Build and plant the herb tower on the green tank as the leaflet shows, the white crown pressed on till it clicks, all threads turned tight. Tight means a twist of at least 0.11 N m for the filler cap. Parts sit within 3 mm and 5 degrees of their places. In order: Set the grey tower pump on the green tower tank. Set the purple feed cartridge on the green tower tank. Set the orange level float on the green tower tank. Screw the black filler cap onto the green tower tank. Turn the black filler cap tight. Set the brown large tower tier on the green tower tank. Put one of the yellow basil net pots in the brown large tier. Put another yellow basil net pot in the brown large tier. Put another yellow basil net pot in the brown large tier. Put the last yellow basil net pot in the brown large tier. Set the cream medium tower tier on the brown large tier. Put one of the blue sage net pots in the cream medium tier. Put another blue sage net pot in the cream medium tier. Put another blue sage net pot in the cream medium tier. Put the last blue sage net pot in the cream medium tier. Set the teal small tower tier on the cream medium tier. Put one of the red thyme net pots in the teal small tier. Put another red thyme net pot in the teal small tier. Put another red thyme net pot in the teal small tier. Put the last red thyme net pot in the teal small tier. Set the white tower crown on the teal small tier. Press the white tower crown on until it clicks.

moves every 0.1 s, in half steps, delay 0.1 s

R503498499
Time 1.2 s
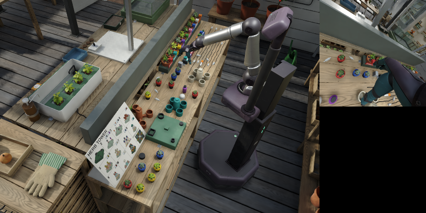C549 R550797626500600500436500577096t515488623i521606624m504606625r487607622l472604602e630692569

hold
Ri501500500r500489501l500498501
Ri502500500m501500500r500458494l502476507
Rm502500500r502437467l506446496
Rm502500500r503449447l507439468
Ri501500500r502476456l505460455
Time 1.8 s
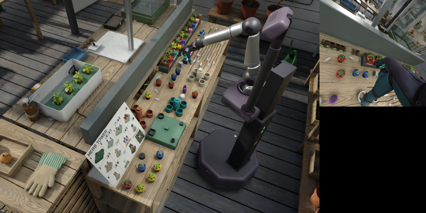C549 R550797626500600500436500577096t515488623i523605624m505606625r488551603l476563606e630692569

Rr501496479l501489465
Rl500501483
Rt500501500i500499500m500499500r500501495
R503504508500506500500t500512501i500485501m500488500l501500496
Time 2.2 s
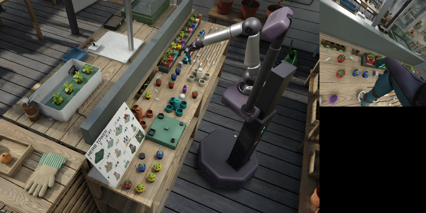C549 R550797626500600500436500577096t515488623i524605624m506606625r490539570l478539562e630692569

R503514521500514500500i500485501
R504530544500528500500t500514501i500487500m500488500r500500499
R503546565500544500500t500512500i500489500m500488500
R502562585500556500500t500513500i500489500m500488500
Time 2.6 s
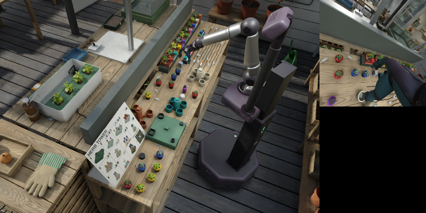C549 R550799630500600500443500582074t515502624i524589625m506593625r490540566l479539559e625694570

R501572598502566501500t500511500i500495500m500488500
R501578606502572501500t500505500i500496500m500495500
R502580609502576501500t500503500m500496500
R503582612502576501500t500508499i500494499m500496499r500500499
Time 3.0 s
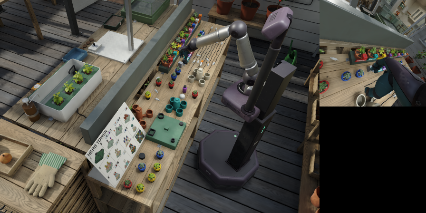C549 R550811645500600499475501597052t515513624i524581625m506581625r490540566l479539559e606703573

R503582612503576499500t500499500i500499500m500499500r500499500
R503582612503576499500t500509499i500495500m500495499r500500499l500500499
R503582612502576501500t500497500i500502500m500501500r500500501l500500501
R504580605502572501500l500500501
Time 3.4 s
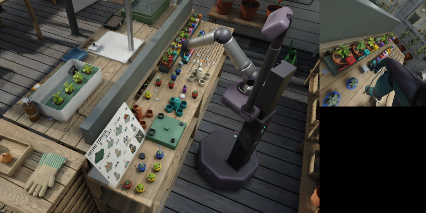C549 R550824663500600500516500599043t515519624i524576625m506577625r490540565l479539559e590720582

R504578597502566501500i500503500
R502572572500550500500
R504564544500530500500
R504546520
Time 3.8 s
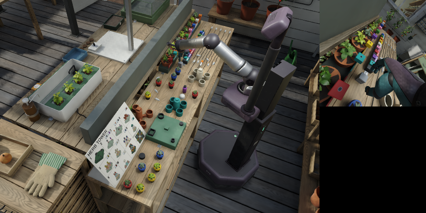C549 R550836677500600500548500588049t515515624i524579625m506579625r490540567l479539560e583737592

R504526506
hold
R503504499
hold
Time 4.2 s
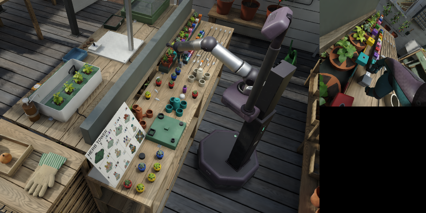C549 R550841679500600500551500586049t515515624i524579625m506579625r490540567l479539560e582740594

hold
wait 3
R504496500
hold
hold
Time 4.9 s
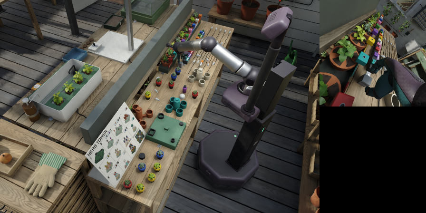C549 R550841679500600500551500586049t515515624i524579625m506579625r490540567l479539560e582740593

hold
R503500499t500502500i500499500m500499500
R503508499t500506500i500495500m500496500
R503520499
R502532501500498500500i500495500m500496500
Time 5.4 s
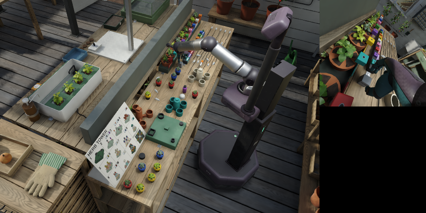C549 R550841679500600500551500586044t515518624i524576625m506577625r490540567l479539560e582741594

R502538501t500503500i500495500m500496500
R502538501t500503500i500495500m500496500
R504534502t500503500i500495500m500496500
R502522501t500503500i500495500m500496500
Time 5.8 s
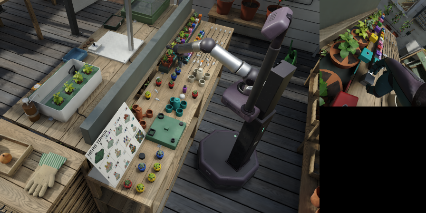C549 R550847679501600500550500586034t515522624i524570625m506572625r490540567l479539560e580744594

Rt500503500i500495500m500496500
R503504499t500503500i500495500m500496500
Rt500504500i500495500m500496500
Rt500499500i500501500m500496500
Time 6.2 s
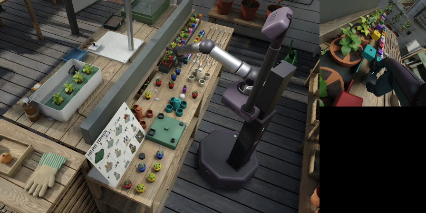C549 R550849679500600500550500586026t515524624i524565626m506567625r490540567l479539560e580746595

Ri500501500m500496500
Rt500505499i499496499m500499499r500500499l500500499
R503496499t501514497i499492498m500497498r500500497l500500498
R503478499t502522494i499489497m500494497l501500497
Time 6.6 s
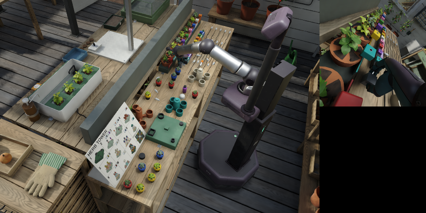C549 R550849679500600500550500586025t515524624i523564625m506565625r490540566l479539559e580746595

R502454501m500492497r500500497e515470500
R502418501i499489497r500500497l501501497
R503390499500498500500t502519495i498489497r500500497
R501368489500496500500r500500497l500500498
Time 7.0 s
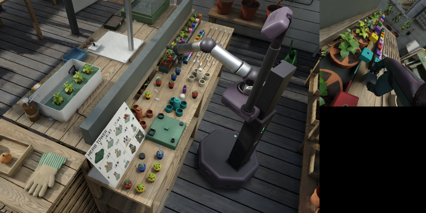C549 R550842679500600500550500586023t515526624i524564625m506565625r490540562l479540556e583739594

R495360473500492500500r500500497l500500498
R484372444500486500500
R476394414500478500500r500501497l500501498
R465430385500470500500
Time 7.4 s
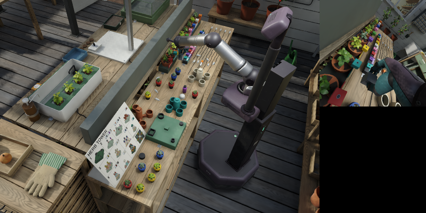C549 R548822674500600500546500589023t515527624i524564626m506565624r490540559l479540554e588725586

R460462367500466500500
R458486357500464500500r500501499l500501498
R457498354498462499500
R457504354498462499500
